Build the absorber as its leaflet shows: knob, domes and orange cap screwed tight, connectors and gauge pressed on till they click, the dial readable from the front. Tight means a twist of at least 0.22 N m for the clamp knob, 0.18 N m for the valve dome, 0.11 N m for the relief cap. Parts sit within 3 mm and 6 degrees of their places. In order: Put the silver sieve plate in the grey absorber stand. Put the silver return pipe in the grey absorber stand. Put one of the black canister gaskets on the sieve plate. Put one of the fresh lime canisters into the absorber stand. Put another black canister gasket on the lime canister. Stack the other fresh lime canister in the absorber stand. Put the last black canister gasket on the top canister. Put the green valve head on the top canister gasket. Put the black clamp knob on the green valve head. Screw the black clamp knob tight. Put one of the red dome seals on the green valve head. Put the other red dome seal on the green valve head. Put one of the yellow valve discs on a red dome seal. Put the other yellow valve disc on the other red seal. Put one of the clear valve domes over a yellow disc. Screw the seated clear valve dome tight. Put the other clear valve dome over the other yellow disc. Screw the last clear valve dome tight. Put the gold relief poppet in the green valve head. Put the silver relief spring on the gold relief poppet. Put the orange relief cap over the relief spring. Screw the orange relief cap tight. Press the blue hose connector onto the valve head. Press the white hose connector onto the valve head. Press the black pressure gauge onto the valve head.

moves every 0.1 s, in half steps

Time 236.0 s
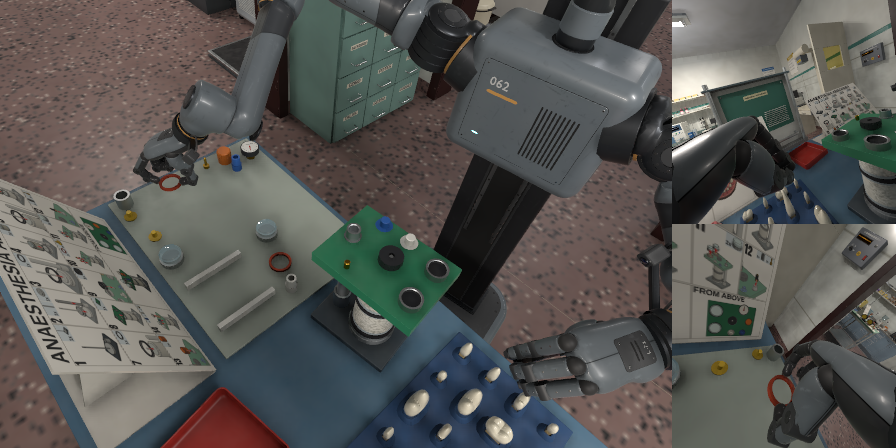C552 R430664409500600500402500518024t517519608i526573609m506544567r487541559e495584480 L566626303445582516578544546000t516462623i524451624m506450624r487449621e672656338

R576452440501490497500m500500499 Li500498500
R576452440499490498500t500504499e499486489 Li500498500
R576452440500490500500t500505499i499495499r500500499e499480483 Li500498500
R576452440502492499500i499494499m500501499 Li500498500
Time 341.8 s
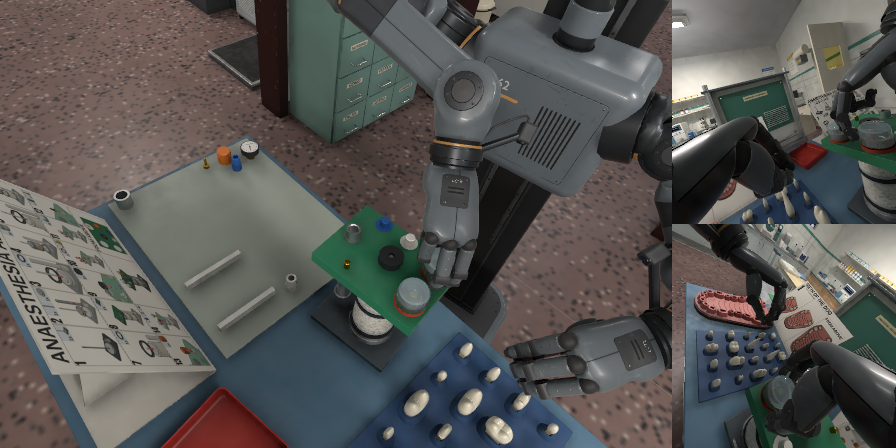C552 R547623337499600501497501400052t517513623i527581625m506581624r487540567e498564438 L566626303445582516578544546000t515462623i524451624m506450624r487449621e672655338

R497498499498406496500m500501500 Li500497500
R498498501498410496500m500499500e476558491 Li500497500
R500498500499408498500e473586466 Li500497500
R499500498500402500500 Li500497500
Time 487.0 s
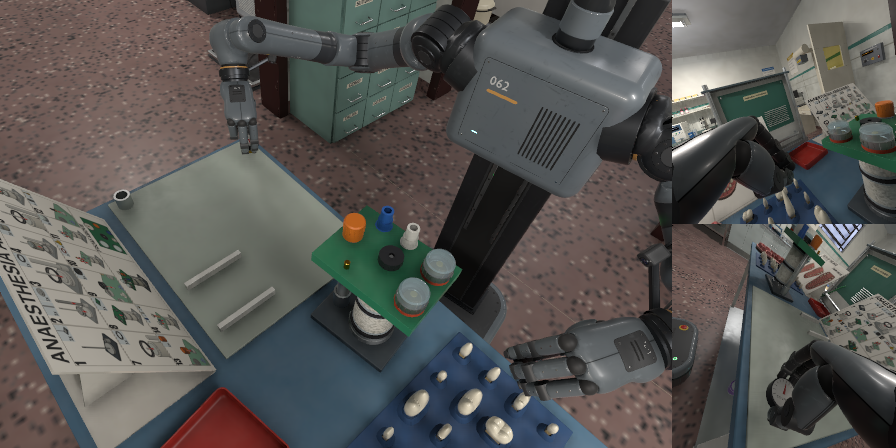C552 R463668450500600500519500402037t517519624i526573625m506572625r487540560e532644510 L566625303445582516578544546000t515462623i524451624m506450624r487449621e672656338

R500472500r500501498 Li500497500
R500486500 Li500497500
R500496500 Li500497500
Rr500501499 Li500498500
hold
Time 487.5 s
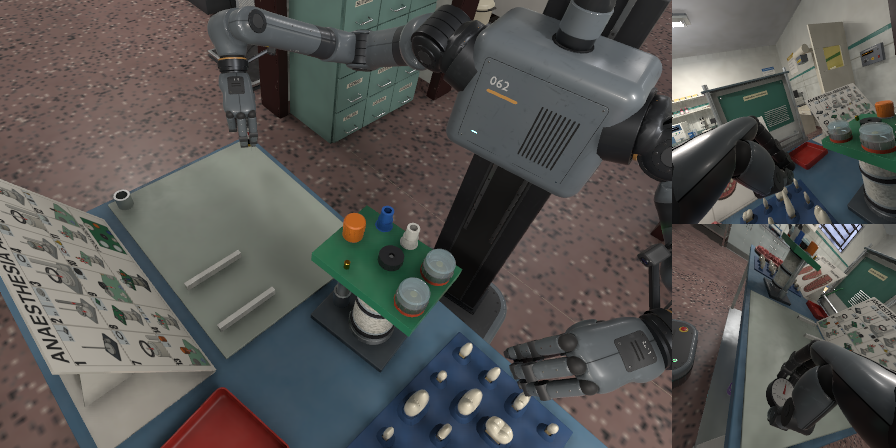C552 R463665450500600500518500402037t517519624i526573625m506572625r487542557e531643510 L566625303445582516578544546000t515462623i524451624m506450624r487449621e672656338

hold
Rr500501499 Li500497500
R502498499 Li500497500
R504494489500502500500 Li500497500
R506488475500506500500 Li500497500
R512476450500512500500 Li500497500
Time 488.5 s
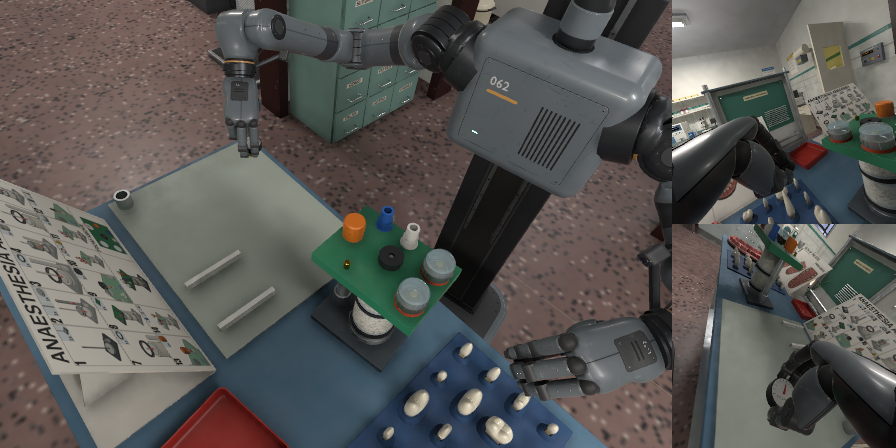C552 R468655430500600501502501400037t517519624i526573625m506572625r486543557e526641508 L566625303445582516578544546000t515462623i524451624m506450624r487449621e672656338

R524456407498522501500 Li500497500
R524456407498522501500 Li500497500
R524456407498522501500 Li500497500
R524456407498522501500 Li500497500
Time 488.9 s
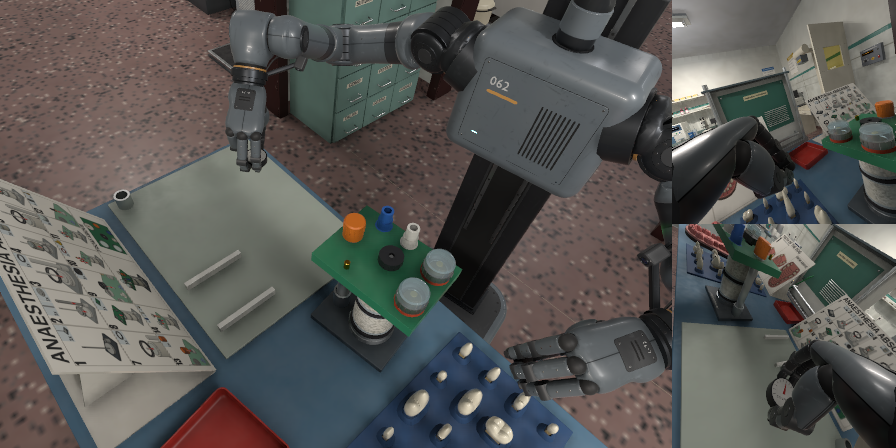C552 R473647412500600501487501401037t517519624i526573625m506572625r486543557e515635503 L566625303445582516578544546000t515462623i524451624m506450624r487449621e672656338

R524456407498524501500 Li500497500
R525454404498524501500 Li500498500
R525454404497522499500
R526456406497522499500 Li500497500
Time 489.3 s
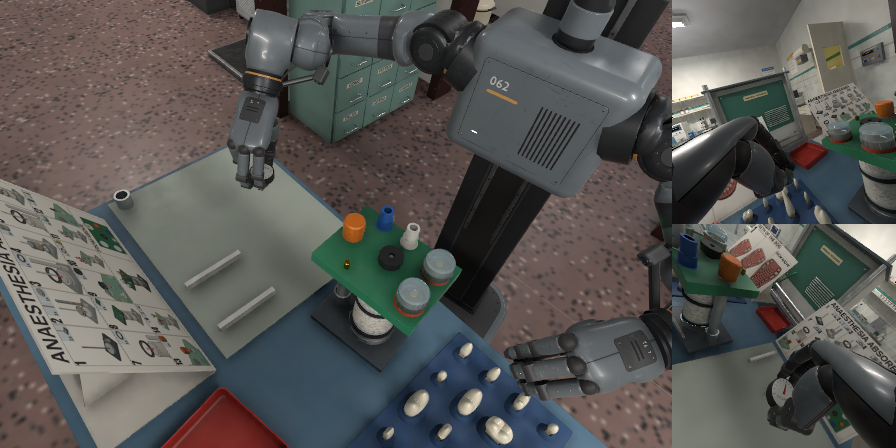C552 R478637391500600501470501405037t517519624i526573625m506572625r486543557e502623493 L566625303445582516578544546000t515462623i524451624m506450624r487449621e672656338

R529456407498522501500 Li500497500
R534456409498522501500e451458410 Li500497500
R540456411498524501500e457484394 Li500497500
R548458413498524501500 Li500497500
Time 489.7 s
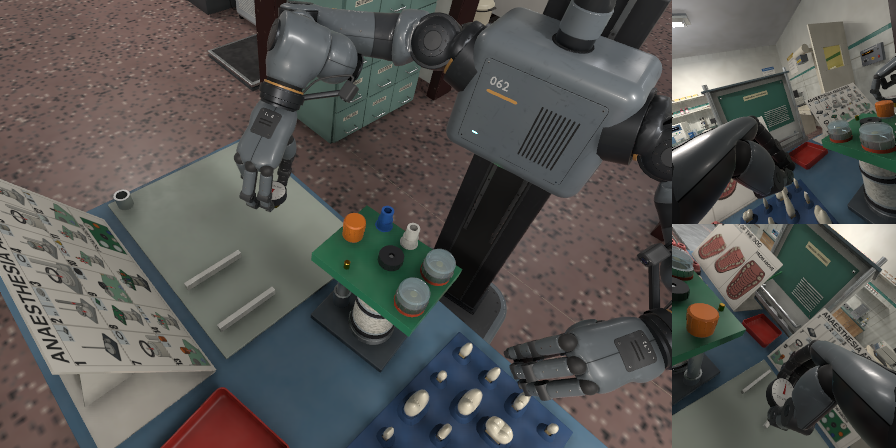C552 R486627369500600501452501412037t517519624i526573625m506572625r486543557e491613474 L566626303445582516578544546000t515462623i524451624m506450624r487449621e672656338

R556460416498522501500 Li500497500
R564464421498522501500 Li500497500
R569466426500522500500 Li500497500
R572466428500522500500 Li500497500
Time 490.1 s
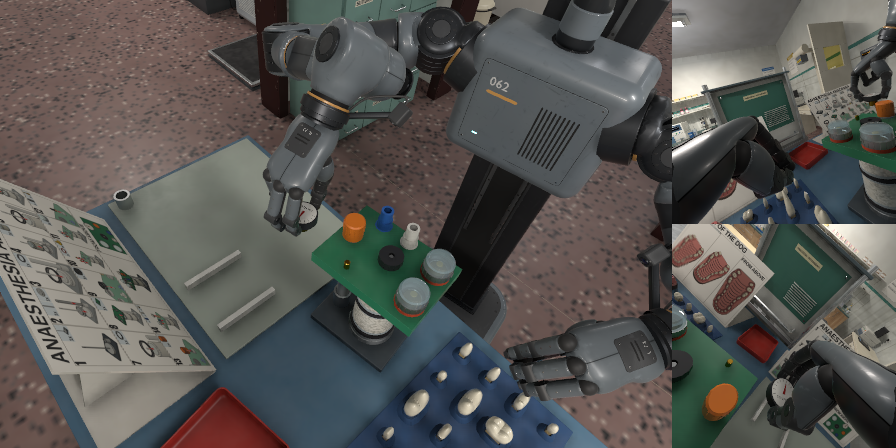C552 R498620353500600501439501421037t517519624i526573625m506572625r486543557e487612447 L566626303445582516578544546000t515462623i524451624m506450624r487449621e672656338

R574470432498522501500e510454400 Li500497500
R563486441498518501500e511436429 Li500497500
R545500459499514498500e510458451 Li500498500
R524516480e506492475
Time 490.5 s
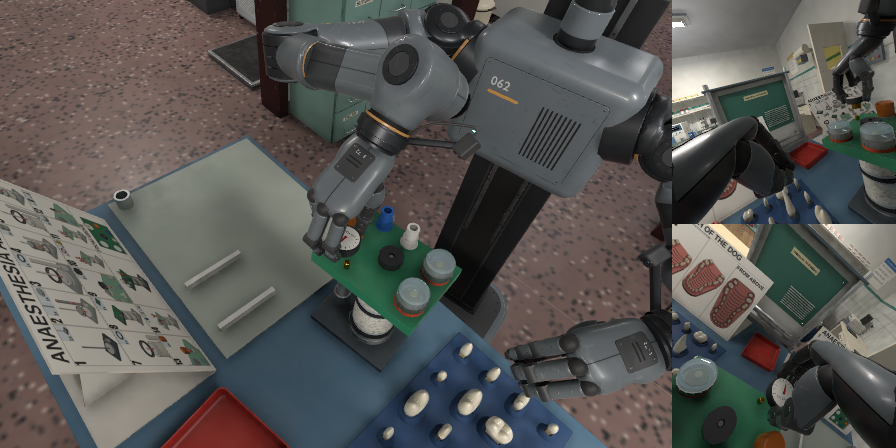C552 R513615338500600501427500432037t517519624i526573625m506572625r486543557e490602429 L566626303445582516577544546000t515462623i524451624m506450624r487449621e672656338

R506524495
R500518500 Li500497500
Li500497500
Li500497500
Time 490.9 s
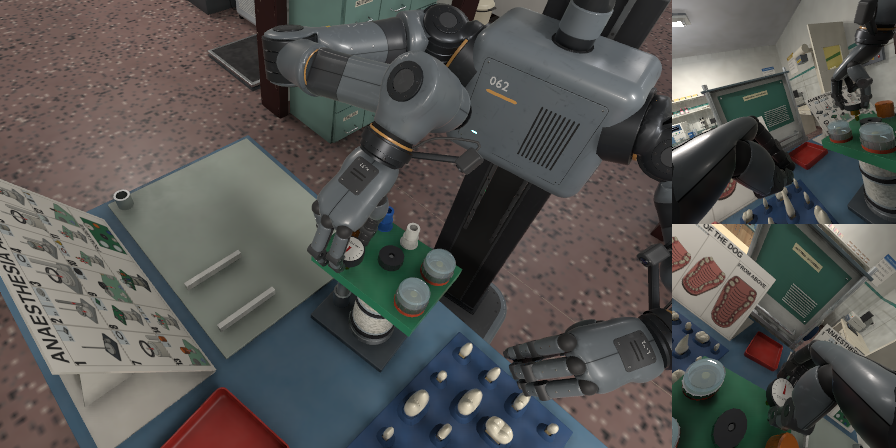C552 R514619337500600500426501432037t517519624i526573625m506572625r486543557e490603429 L566625303445582516578544546000t515462623i524451624m506450624r487449621e672656338

Li500497500
Li500497500
Li500497500
Li500497500
Li500497500
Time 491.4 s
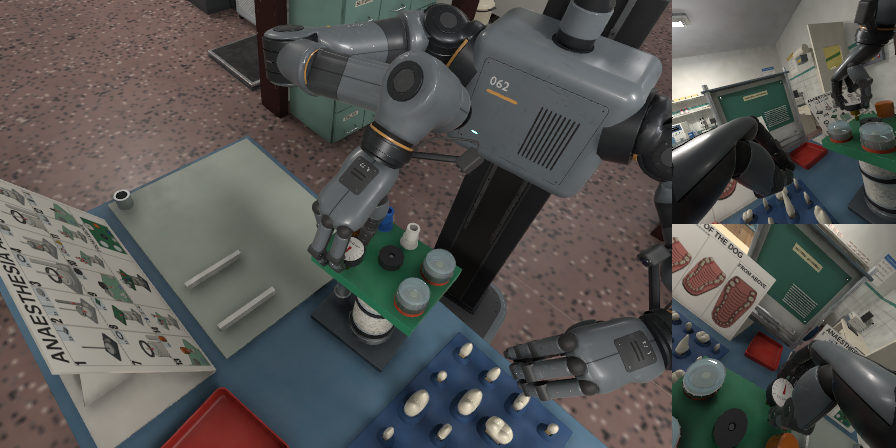C552 R514619337500600500426501432037t517519624i526573625m506572625r486543557e490603429 L566625303445582516578544546000t515462623i524451624m506450624r487449621e672656338

Li500497500
R499500503498504501500 Li500497500
R500504504496506500500 Li500497500
R502508504496506500500 Li500497500
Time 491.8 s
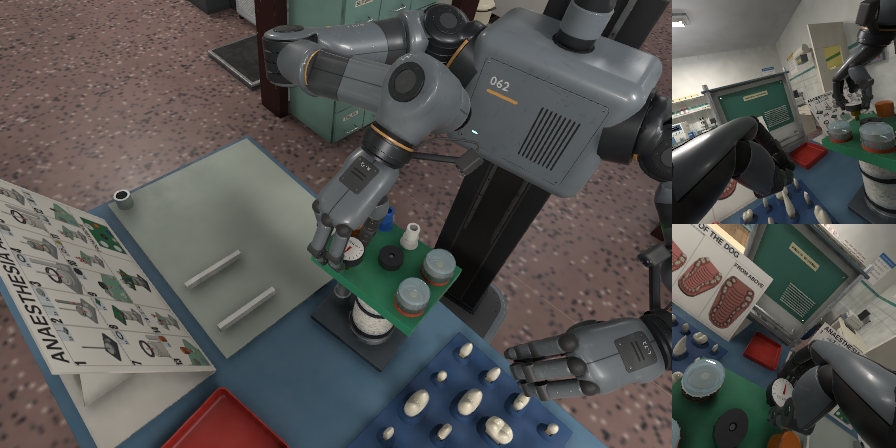C552 R514620338500600498424499434037t517519624i526573625m506572625r486543557e490604430 L566626303445582516578544546000t515462623i524451624m506450624r487449621e672656338

R501508502497504499500 Li500497500
R503510501 Li500497500
R501510502 Li500498500
R500506500
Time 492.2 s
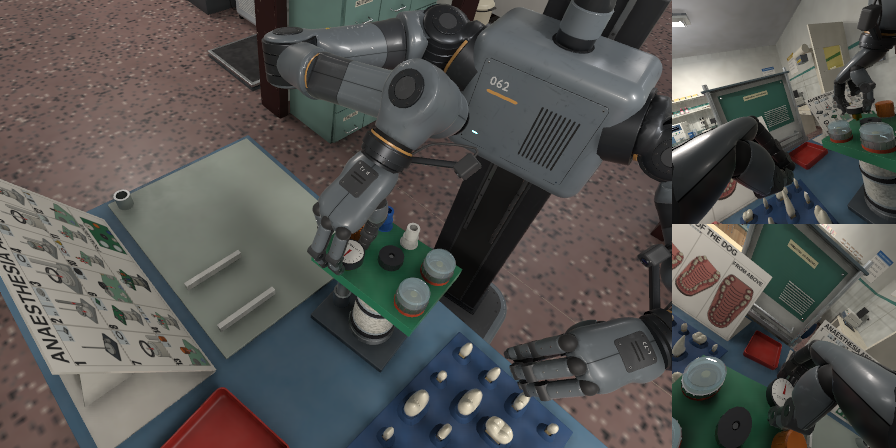C552 R514621338501600498424499435037t517519624i526573625m506572625r486543557e489605430 L566626303445582516578544546000t515462623i524451624m506450624r487449621e672656338

Li500497500
Li500497500
Li500497500
Li500497500
Li500497500
Rt502516497i499491498m500492497 Li500497500
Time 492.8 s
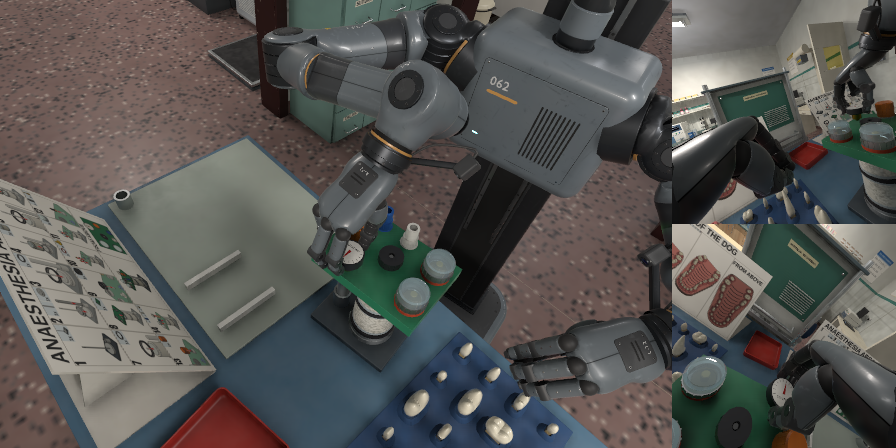C552 R514622338501600498424499435037t517519624i526573625m506572625r486543557e489605430 L566626303445582516578544546000t515462623i524451624m506450624r487449621e672656338

R501504502t503525494i499487497m500487496 Li500497500
R501508502t503528492i499485496m500486495 Li500497500
R500512500t503529492i499484496m500485495 Li500497500
R500512500t503529492 Li500497500
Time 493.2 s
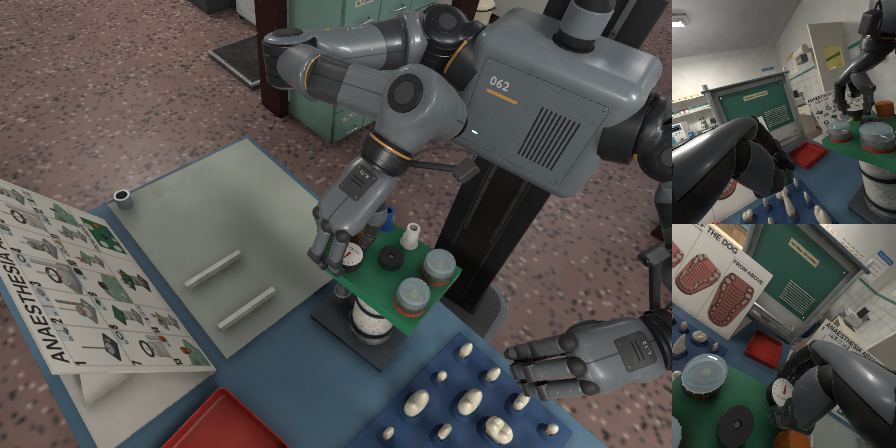C552 R514623338501600498424499435036t517520623i526572625m506572624r486543557e489606431 L566625303445582516578544546000t515462623i524451624m506450624r487449621e672656338

R500512500 Li500497500
R500514500 Li500498500
R501514502
hold
R500508500 Li500497500
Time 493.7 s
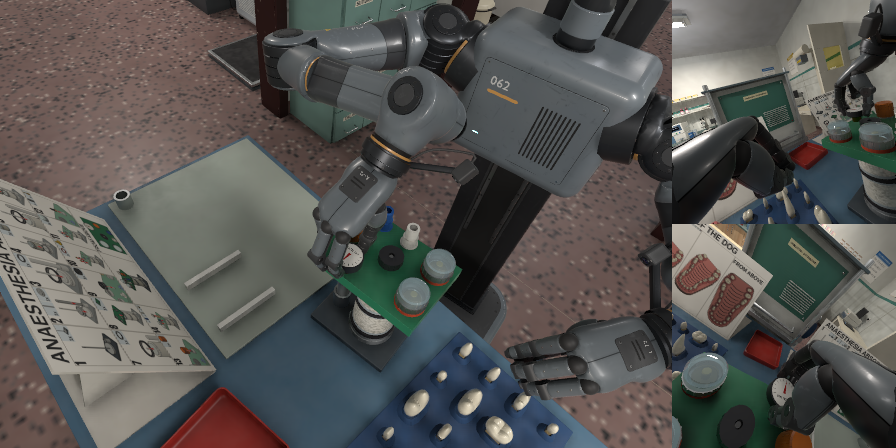C552 R514624338500600497424498435035t517520623i526572625m506572624r486543557e489606431 L566625303445582516577544546000t515462623i524451624m506450624r487449621e672656338

R500502500 Li500497500
R500498500 Li500497500
R500494500 Li500497500
R501492502 Li500497500
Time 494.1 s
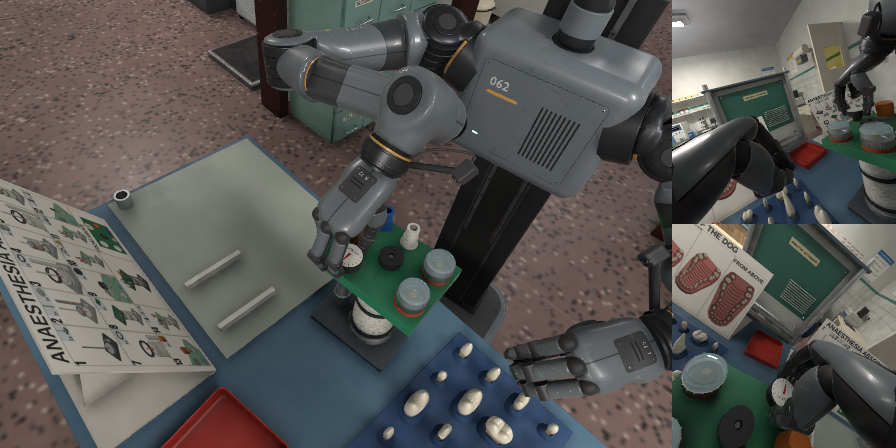C552 R514623338501600498424499435036t517520624i526572625m506572624r486543557e489606430 L566626303445582516578544546000t515462623i524451624m506450624r487449621e672656338

Li500497500
Li500497500
Li500497500
Li500497500
Li500497500
Li500497500
Li500497500
R501496502t502522495i499488498m500489497 Li500497500
R501500502t501508499i500496499m500496499 Li500497500
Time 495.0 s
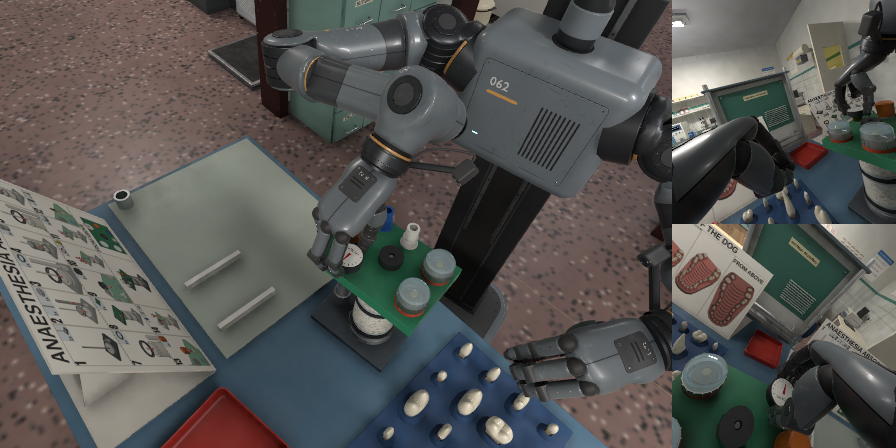C552 R514623338501600498424499435036t517520624i526572625m506572625r486543557e489606430 L566626303445582516578544546000t515462623i524451624m506450624r487449621e672656338

R501504502t500499500i500501500m500501500 Li500497500
Rt500499500i500501500m500501500 Li500498500
Rt500498500i500502500m500502500
Rt500498500i500502500m500502500
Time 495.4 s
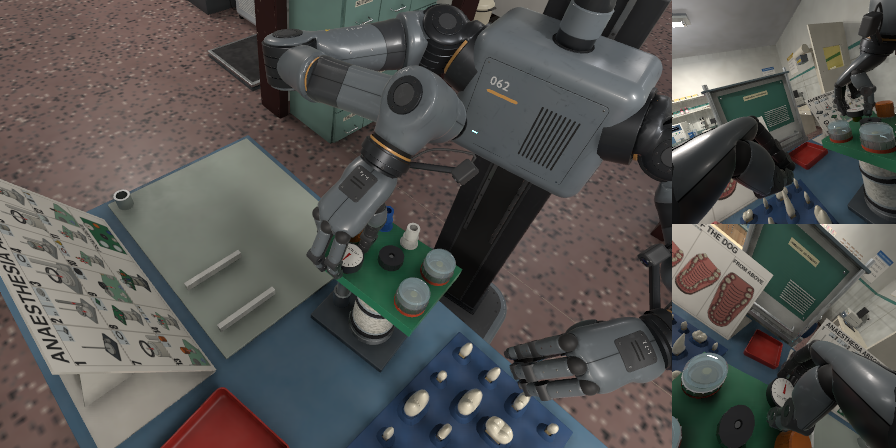C552 R514624338501600498424499435041t517517624i526575625m506574625r486543557e489606431 L566626303445582516578544546000t515462623i524451624m506450624r487449621e672656338

Rt500495500i501505500m500505500r500499502 Li500497500
Rt500493500i501507500m500508500r500499505 Li500497500
Rt500495500i501505500m500506500r500499505 Li500497500
Rt500498500r500499506 Li500497500
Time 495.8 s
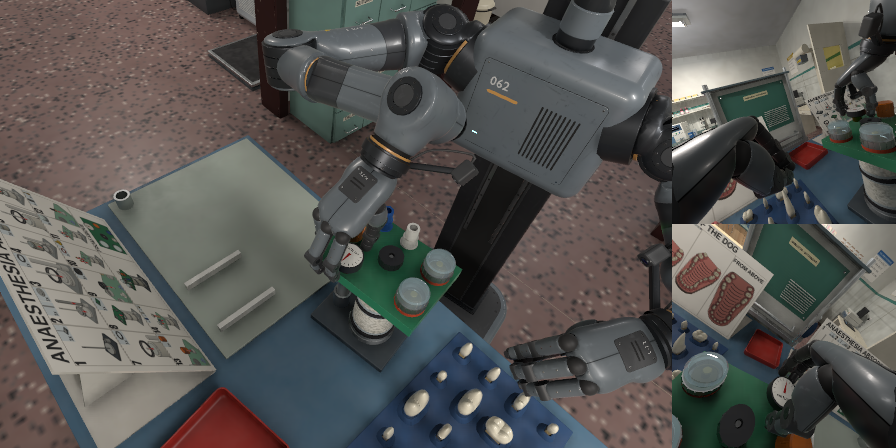C552 R514624338501600498424499435053t517512624i527581625m506581625r487541561e489606431 L566626303445582516578544546000t515462623i524451624m506450624r487449621e672656338

R500498500r500499505 Li500497500
R500488500r500499504 Li500497500
R500472500t500498500i500502500m500502500 Li500497500
R500448500t500493500i501508500m500508500r500500501e501464493 Li500497500e500500500
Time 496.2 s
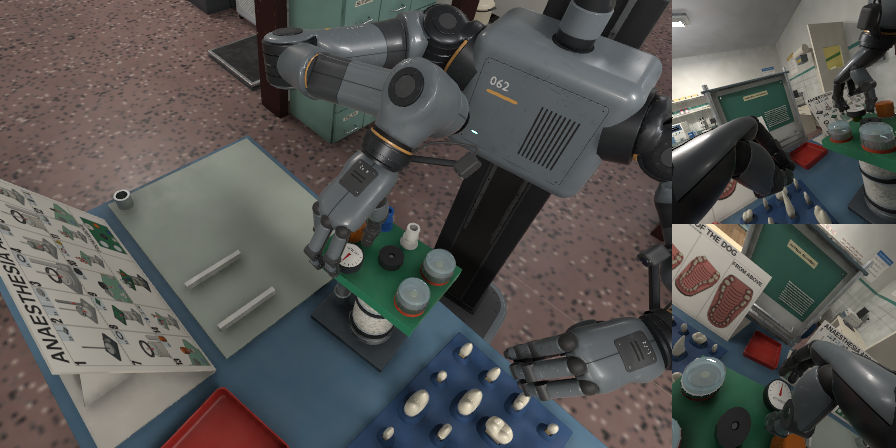C552 R514621338501600498424499435054t517511624i527581625m506582625r487540566e490605430 L566626303445582516578544546000t515462623i524451624m506450624r487449621e672656338

R502426499t500488500i501512500m500512500r500500501e501436497 Li500497500
R502414499e504420500 Li500497500
R500416500e507428501 Li500497500
R500440500e508444503 Li500497500
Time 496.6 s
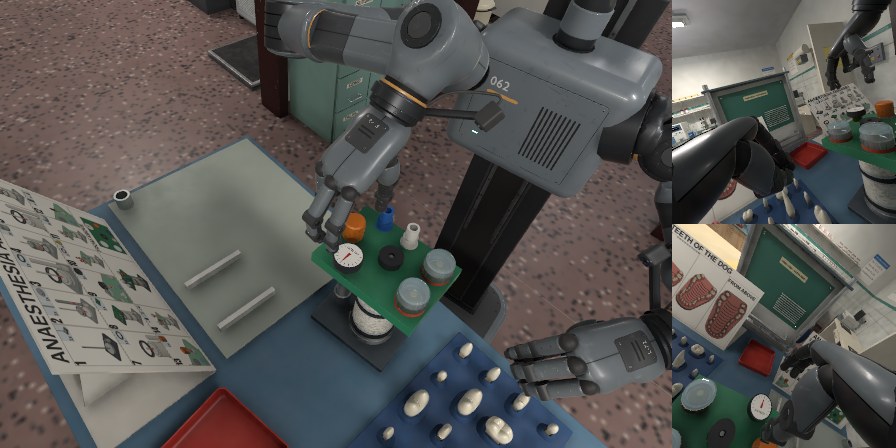C552 R514602338501600498424499435077t516500624i528593625m506593625r487540567e491590430 L566626303445582516577544546000t515462623i524451624m506450624r487449621e672656338

R498462501i500501500e507456506 Li500497500
R498482501e504476505 Li500497500
Li500498500
hold
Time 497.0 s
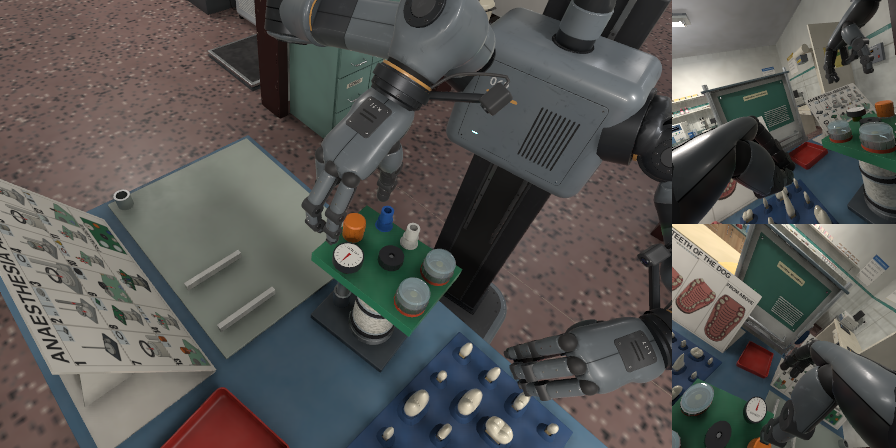C552 R514599338501600498424499435078t516499624i528594625m506594625r487540567e491584430 L566626303445582516578544546000t515462623i524451624m506450624r487449621e672656338

hold
Li500497500
Li500497500
Li500497500
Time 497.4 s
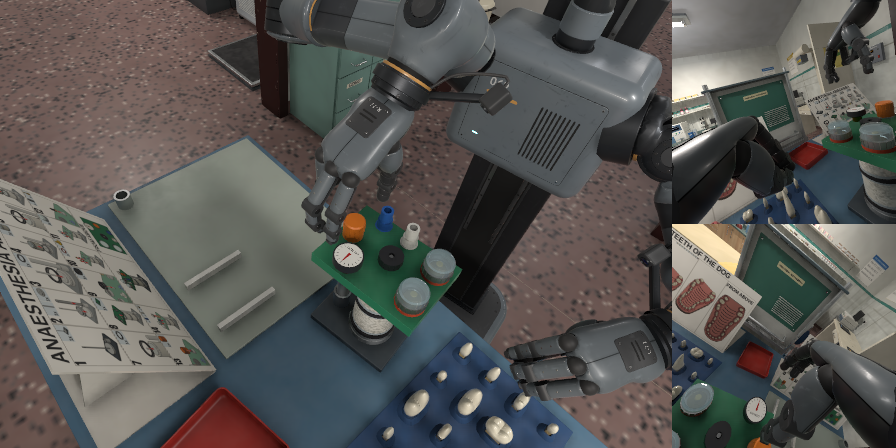C552 R514599338501600498424499435078t516499624i528594625m506594625r487540567e491584431 L566625303445582516578544546000t515462623i524451624m506450624r487449621e672656338

Li500497500
Li500497500
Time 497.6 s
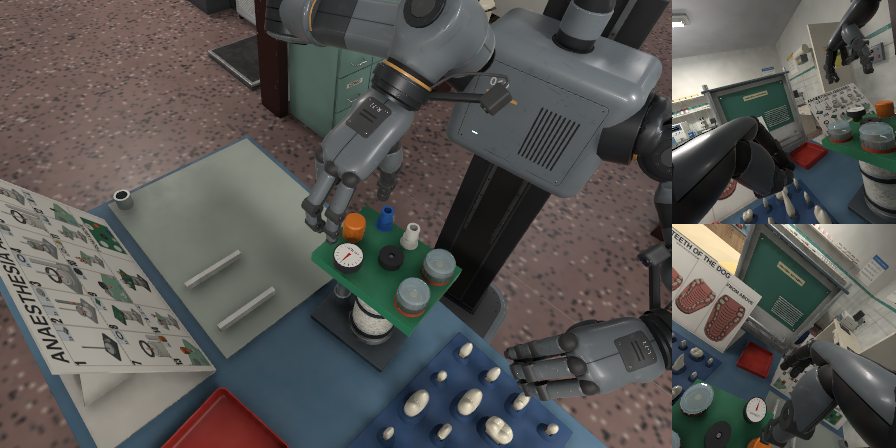C552 R514599338501600498424499435078t516499624i528594625m506594625r487540567e491584431 L566625303445582516578544546000t515462623i524451624m506450624r487449621e672656338

Li500497500
Li500497500
Li500497500
Li500497500
Li500497500
Li500497500
Li500497500
Li500497500
Li500497500
Li500497500
Li500498500
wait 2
Li500497500
Li500497500
Li500497500
Li500497500
Li500497500
Li500497500
Li500497500
Li500497500
Li500497500
Li500497500
Li500497500
Li500497500
Li500497500
Li500497500
Li500497500
Li500498500
done
